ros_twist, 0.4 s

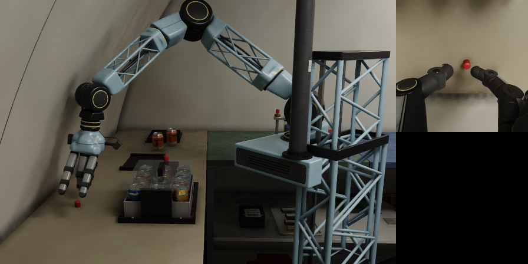R 409 667 924, 6 12 -99, -74 68 4, 29, tips 0 -27 176, 30 124 157, 0 25 178, -30 125 157. Base. Camera -753 1198 1362, 74 -64 -22, -65 -76 0

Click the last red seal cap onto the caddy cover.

twist: {linear: {x: 0.006, y: 0.051, z: -0.026}, angular: {x: 0.01, y: -0.03, z: 0.00}}
gripper: {position: 0.029}
thumb: {thumb_x: 0.000, thumb_y: 0.000, thumb_z: 0.000}
index: {index_x: 0.000, index_y: 0.000, index_z: 0.000}
middle: {middle_x: 0.000, middle_y: 0.000, middle_z: 0.000}
ring: {ring_x: 0.000, ring_y: 0.000, ring_z: 0.000}
cmd_vel: {linear: {x: 0.000, y: 0.000}, angular: {z: 0.000}}
